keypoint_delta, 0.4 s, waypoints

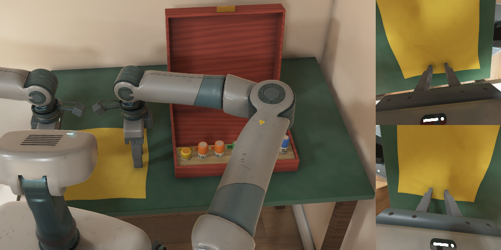R -139 1030 939, 0 100 0, -5 0 100, 38. L -350 1030 928, 0 100 0, 5 0 -100, 39. Base. Camera 1044, 0 70 72, 100 0 0

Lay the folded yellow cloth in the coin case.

R499507501500500509501500489 L499506498500500511500500491
